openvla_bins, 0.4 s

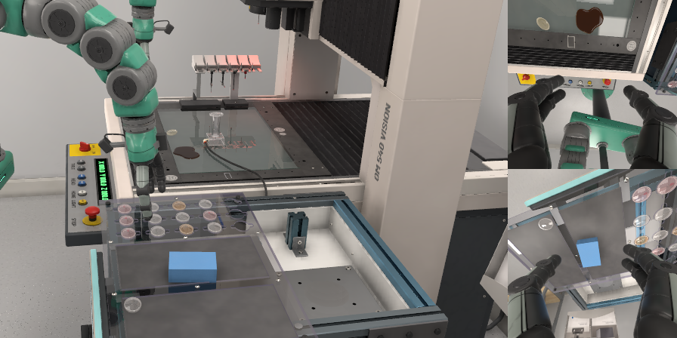R -199 57 1272, 8 90 42, 1 -42 91, 91, tips 0 -56 146, 12 52 147, -12 52 147. L -305 -270 1795, -7 91 41, 26 41 -87, 87, tips 0 56 146, 12 -49 147, -12 -49 147. Camera 754, 7 -91 -41

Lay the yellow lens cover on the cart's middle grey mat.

171 176 142 128 124 104 169 128 132 128 128 125 128 128 125 128 140 147 190 133 77 104 118 128 119 125 128 137 117 128 137 117
